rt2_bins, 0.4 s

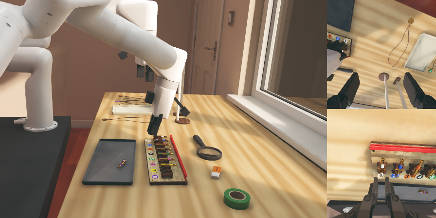R 475 93 64, -24 1 -97, -4 -100 0, 15. L 467 274 211, 0 0 -100, -21 98 0, 89. Camera 293 -813 392, 22 94 -27, 98 -21 5

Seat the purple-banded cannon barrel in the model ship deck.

0 116 113 134 128 128 186 212 128 128 128 128 128 128 0
